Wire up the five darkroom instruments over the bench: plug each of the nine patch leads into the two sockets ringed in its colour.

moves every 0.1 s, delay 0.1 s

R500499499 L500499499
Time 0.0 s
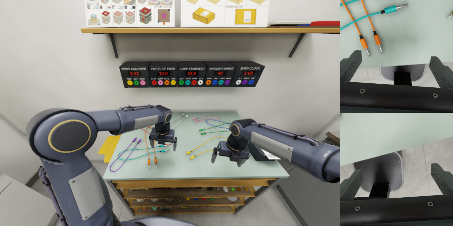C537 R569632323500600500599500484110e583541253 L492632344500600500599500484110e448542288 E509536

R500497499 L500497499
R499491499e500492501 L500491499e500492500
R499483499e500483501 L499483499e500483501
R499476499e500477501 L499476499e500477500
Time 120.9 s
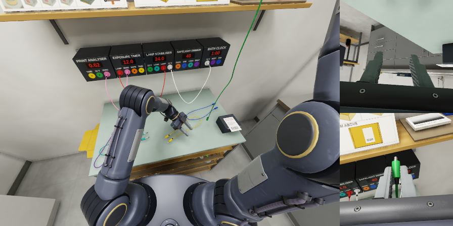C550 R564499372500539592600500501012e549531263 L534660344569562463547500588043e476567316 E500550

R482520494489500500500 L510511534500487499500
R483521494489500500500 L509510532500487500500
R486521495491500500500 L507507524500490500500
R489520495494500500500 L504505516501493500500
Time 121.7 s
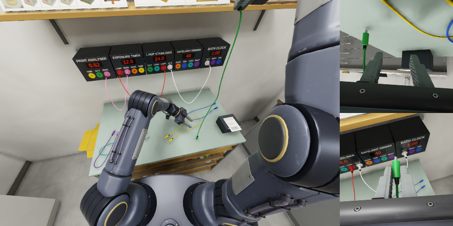C550 R554515370500557582600500500012e544531261 L539666362576562480525500597043e477575320 E500550

hold
hold
hold
hold
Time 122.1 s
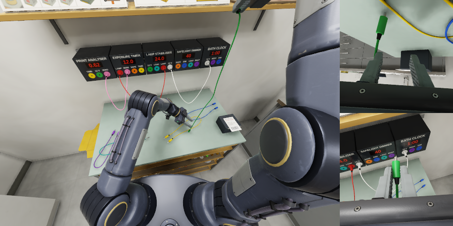C550 R554516369500557582600500500012e544531261 L540666362576562480525500597043e477575320 E500550

hold
hold
hold
hold
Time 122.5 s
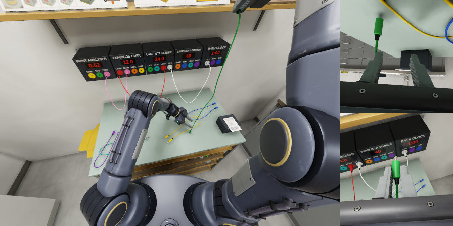C550 R554516369500557582600500500012e544531261 L539666362576562480525500597043e477575320 E500550

hold
hold
hold
hold
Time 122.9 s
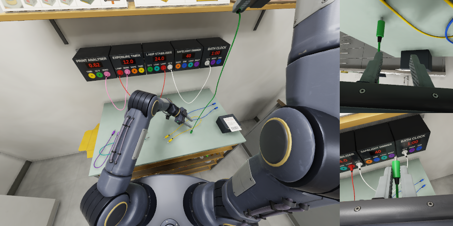C550 R554516369500557582600500500012e544531261 L539666362576562480525500597043e477575320 E500550

hold
hold
hold
hold
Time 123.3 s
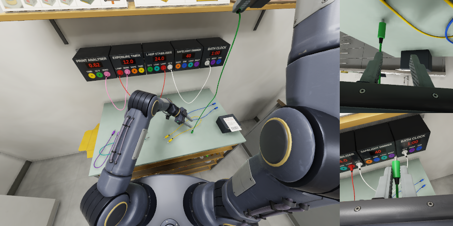C550 R554516369500557582600500500012e544531261 L539666362576562480525500597043e477575320 E500550

hold
hold
hold
hold
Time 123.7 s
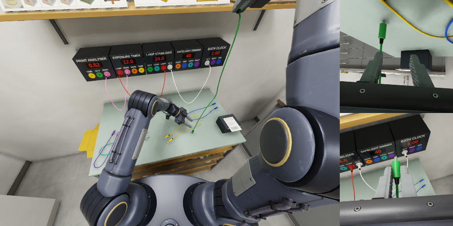C550 R554516369500557582600500500012e544531261 L539666362576562480525500597043e477575320 E500550

hold
L497508494501500502500
L496518488502500504500
L496526483503500505500
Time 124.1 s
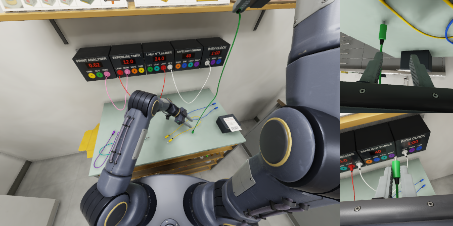C550 R554516369500557582600500500012e544531261 L539668361575564481525499597043e478575320 E500550

L498527482503500505500
L504521486503500504500
L509514490
L511507494e512506498
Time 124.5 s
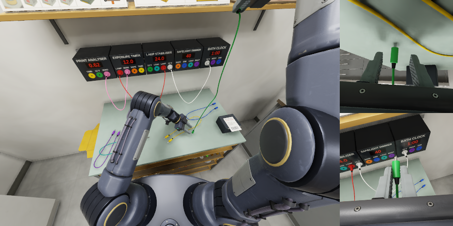C550 R554516369500557582600500500012e544531261 L540678355571569484525497597043e481576319 E500550

L509504496e510505498
L506502497e506503499
Le501502501
hold
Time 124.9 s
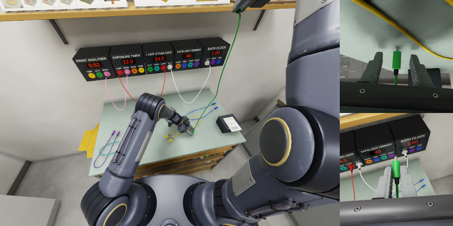C550 R554516370500557582600500500012e544531261 L543680354571569484525497597043e483577319 E500550

L499499500500500500460
L500499500500500500460
L500499499500500500460
hold
